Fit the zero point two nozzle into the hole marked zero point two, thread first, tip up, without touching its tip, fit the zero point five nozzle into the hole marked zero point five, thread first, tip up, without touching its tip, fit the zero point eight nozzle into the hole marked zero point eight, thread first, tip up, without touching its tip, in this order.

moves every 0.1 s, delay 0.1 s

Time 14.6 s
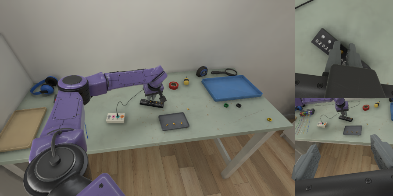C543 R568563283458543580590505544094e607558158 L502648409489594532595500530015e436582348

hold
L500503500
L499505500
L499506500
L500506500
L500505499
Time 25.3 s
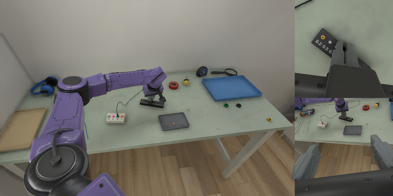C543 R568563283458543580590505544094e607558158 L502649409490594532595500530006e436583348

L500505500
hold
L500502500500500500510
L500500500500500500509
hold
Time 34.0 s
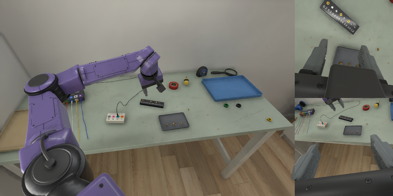C543 R568563283458543580590505544094e607558158 L504618389512594531594479527059e420576341

hold
hold
hold
hold
hold
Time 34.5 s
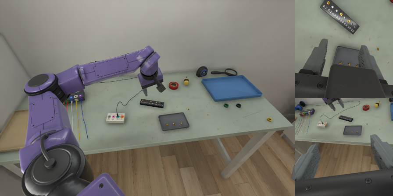C543 R568563283458543580590505544094e607558158 L504618389512594531594479527059e420576341

hold
hold
hold
hold
hold
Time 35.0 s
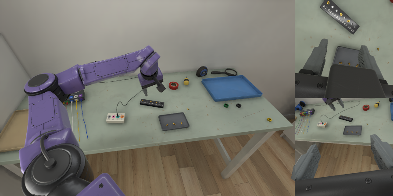C543 R568563283458543580590505544094e607558158 L504618389512594531594479527059e420576341

done
